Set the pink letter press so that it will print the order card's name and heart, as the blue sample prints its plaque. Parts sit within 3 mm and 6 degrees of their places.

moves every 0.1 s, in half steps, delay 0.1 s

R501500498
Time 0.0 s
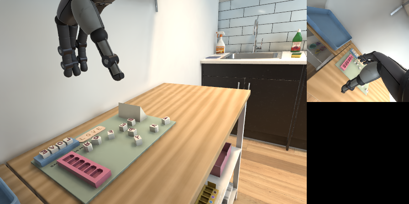C521 R478508308500600500418500558080t513490603i518589604m503590605r489590602e558457340

Rm500499500
Ri498500500m500484499r500491501
Ri496500500m500463488r500464495
Ri496500500m501453468r502446473
Ri497500500m502465463r502457456
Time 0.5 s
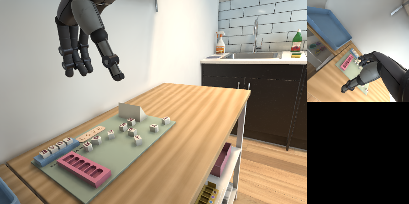C521 R478508308500600500418500558068t513490603i514589604m504552593r489553596e558457340

Rr502481461
Rr501497479
Rm500499494
Rm500500496r500500497
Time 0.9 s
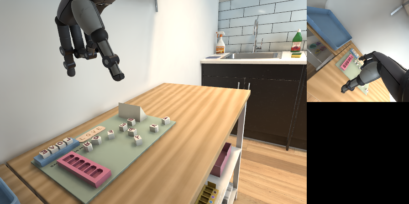C521 R478508308500600500418500558060t513489603i513589604m505536566r492534557e558457340

R498498499m500500497
R494498500495500503500
R486496504489502509500
R477494507478504516500e500516532
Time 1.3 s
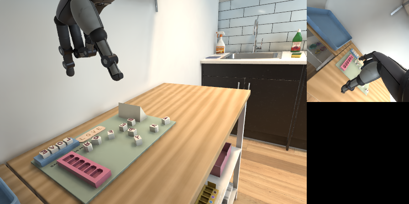C521 R477508308498600498418500558061t513489603i513589604m505536563r492534555e558457341

R464492514470506522500e500526546
R454488519459508529500e500536559
R444484530449510534500e504546571
R438480543439514539500e510558581
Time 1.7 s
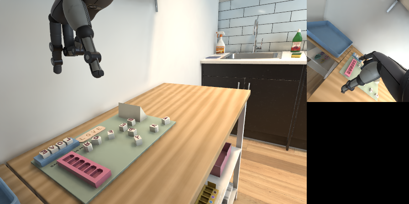C521 R470506311484596478421501561061t513489603i513589604m505536563r491534555e558462350

R434478561431518545500e515570589
R436476582423522549500e524582594
R443476606418524553500e534596597
R453480632413528554500e546608597
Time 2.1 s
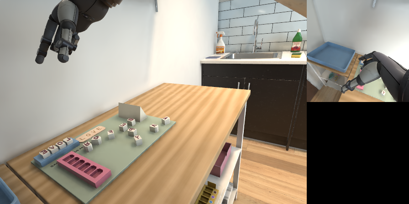C521 R458501322456571445427508568061t513489603i513589604m505536563r491534555e562475365

R471488661411530555500e560618593
R494502687410532557500e575626585
R523520707414532558500e594630574
R559538721419530556500
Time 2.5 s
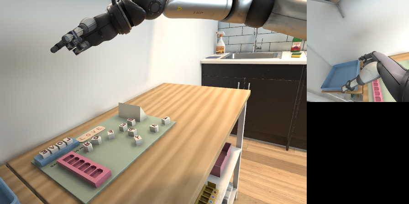C521 R454499350430520432435522573060t513489603i513589604m505536563r491534555e573495379

R596550722433526556500
R625544704463518555500
R632522664504510552500
R619496614545502544500
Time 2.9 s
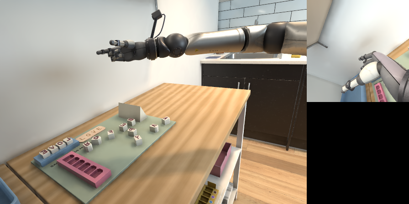C521 R472505385423479440437521574060t513489603i513589604m505536563r491534555e594511385

R598484574572498532500
R585488549586496519500
R579504542592494507500
R579522540592494496500
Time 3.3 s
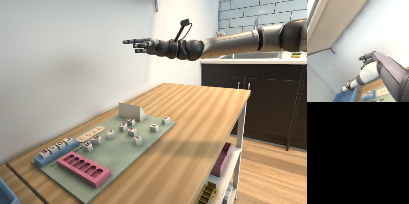C521 R487504396426497433435479573060t513489603i513589604m505536563r491534555e604508384

R580542545591494485500e548512494
R583558550586494473500
R588574560583498464500
R593580570577500456500
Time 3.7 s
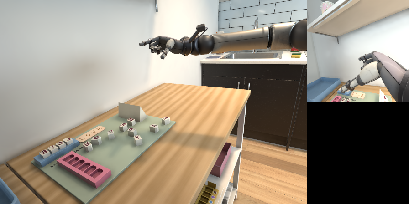C521 R501514405430538439429454554060t513489603i513589604m505536563r491534555e612509383

R599584576570502451500
R604582580564504445500
R611578584556506443500
R615572586551508441500
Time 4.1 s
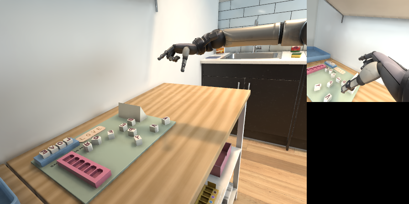C521 R519529419446575462417460538060t513489603i513589604m505536563r491534555e619507381

R620562585544512443500
R619552580539514443500
R617542574532516447500
R609532565526514452500
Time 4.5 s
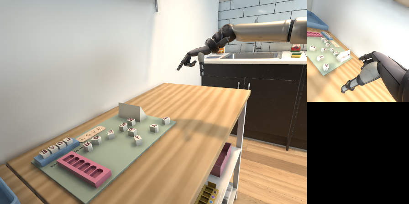C521 R539539433471595485410479537060t513489603i513589604m505536563r491534555e623508379

R600524555522514457500
R586516547519512462500e514506496
R572510536514512469500e511508497
R557506527510510476500e509506499
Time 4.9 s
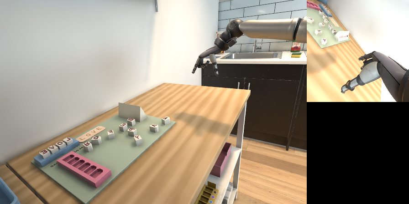C521 R555543442493600497410495543060t513489603i513589604m505536563r491534555e626508378

R539504517507508483500e507504498
R522500509e504502499
Re503502499
Re500500500
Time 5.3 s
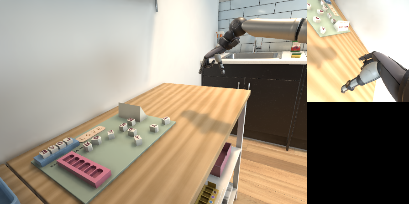C521 R561544445500600500411500546060t513489603i513589604m505536563r491534555e627509377

Re500500500
Re500500500
Re500500500
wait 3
B500499506
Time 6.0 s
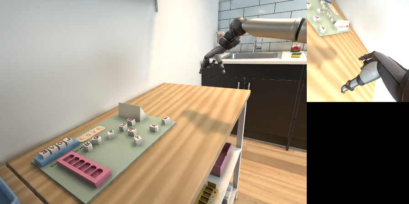C521 R561544445500600500411500546060t513489603i513589604m505536563r491534555e627509377

B500498516
B500496529
B500495540
B500493550
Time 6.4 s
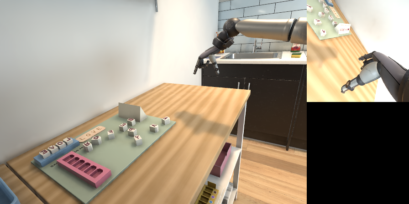C521 R549544444500600500408500539060t513489603i513589604m505536563r491534555e620509381

B500492560
B500491568
B500490574
B500489578
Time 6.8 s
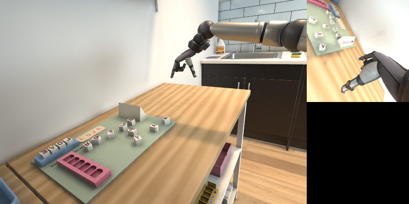C521 R520544437500600500402500521060t513489603i513589604m505536563r491534555e601509388

B500489581
B501489583
B501489582
B501489579
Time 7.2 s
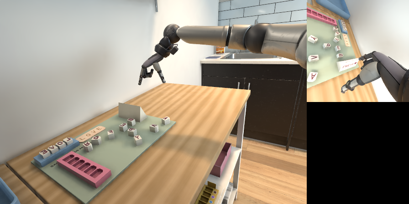C521 R485544420500600500400500498060t513489603i513589604m505536563r491534555e575509392

B500490574
B500491568
B500492560
B500493550
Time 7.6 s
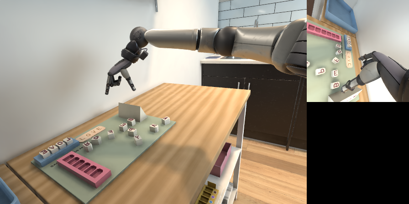C521 R460544401500600500402500478060t513489603i513589604m505536563r491534555e553509391

B500495540
B500497529
B500498517
hold
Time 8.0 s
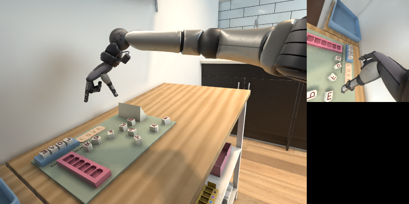C521 R450544390500600500405500469060t513489603i513589604m505536563r491534555e544509389

hold
hold
hold
hold
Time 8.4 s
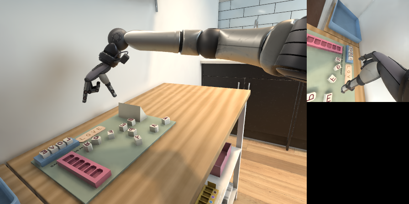C521 R450544390500600500405500469060t513489603i513589604m505536563r491534555e544509389

R503516499t500506501i500494501
R504536501t500512501i500489501
R507566504t500513501i500486501
R511584506500502500500t500512500i500487500
R511592506t500512500i500487500
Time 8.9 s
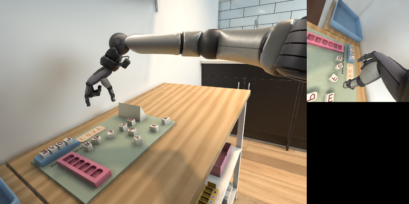C521 R450550390500600500405500469042t513502605i513576605m505536563r491534555e545510389

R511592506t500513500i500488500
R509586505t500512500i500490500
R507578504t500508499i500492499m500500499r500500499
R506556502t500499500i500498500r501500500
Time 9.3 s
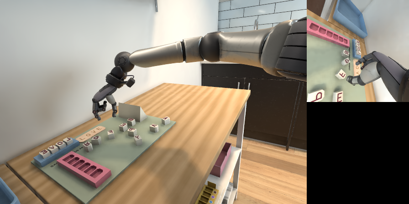C521 R452566392500600500405500470020t513516605i513562605m505536563r491534555e546512389

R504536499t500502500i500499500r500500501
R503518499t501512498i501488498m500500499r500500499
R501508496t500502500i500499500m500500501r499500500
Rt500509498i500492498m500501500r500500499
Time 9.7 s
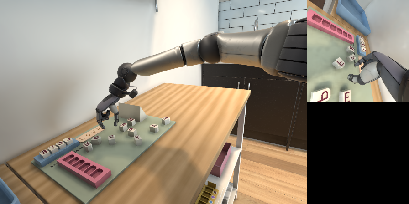C521 R452572392500600500405500470010t513522604i514554604m505536561r492534555e545512389

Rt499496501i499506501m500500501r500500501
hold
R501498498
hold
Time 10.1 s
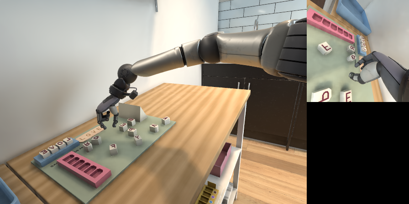C521 R452572392500600500405500470014t512521604i513558605m505536562r492534556e545512389

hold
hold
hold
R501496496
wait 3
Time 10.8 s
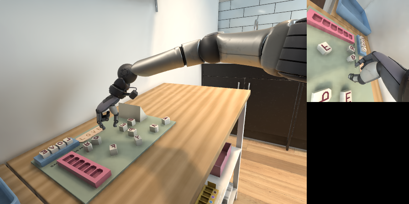C521 R452572392500600500405500470016t512519605i513559605m505536562r492534556e545512389

hold
R493492489500516500500t501496500i500504500
R485488481501534498500
R471484465500558500500t500496500
R462484456500578500500
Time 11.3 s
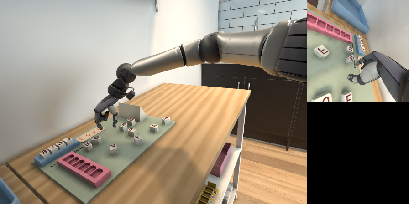C521 R450571389501600500401501485021t513516605i513563605m505536562r492534556e545512389

R454488447502592501500
R448490445502602501500
R448492447501604503500
R449494450501600504500
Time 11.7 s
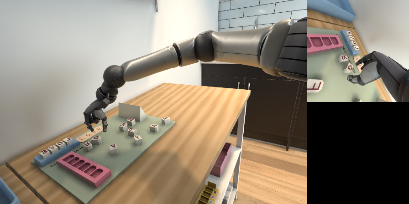C521 R442570381502600500407502537022t513515605i513563605m505536562r492534556e536510386

R459500457501584503500e417492452
R469506467501564503500
R482510477502540501500
R491512489499522502500
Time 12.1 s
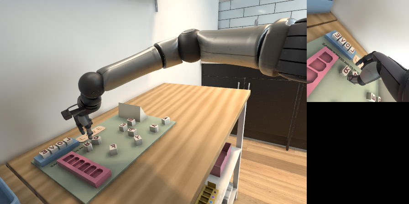C521 R436571375500600500430500571022t513515605i513563605m505536562r492534556e524509379

R499510496500508500500
R501508498
R503504499500500500500
hold
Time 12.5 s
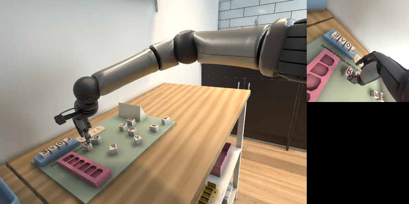C521 R436572375500600500432500574022t513515605i513563605m505536562r492534556e523509377

hold
hold
R503510499
R503522499500498500500
R503532499
